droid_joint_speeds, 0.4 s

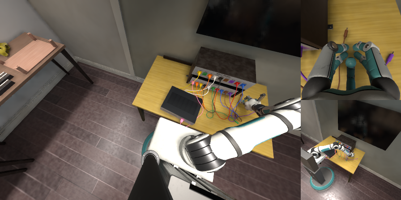R joints 46 67 77 93 28 20, 666 -458 806, 72 -7 -70, -62 -53 -58, 24, tips 0 -22 147, 21 -7 147, 10 13 146, 12 -17 93, -15 -5 146. Torso joints 714. Base. Camera -1 206 1638, 39 16 -91, 37 -93 0

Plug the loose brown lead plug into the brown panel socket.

[-0.22, 0.16, -0.24, 0.31, -0.32, 0.11, 0.85, 0.000, 0.000, 0.000, 0.000, 0.000, 0.000, 0.000, 0.000, 0.000, 0.000, 0.000, 0.000, 0.000, 0.000, 0.000, 0.000, 0.000, 0.000, 0.000]
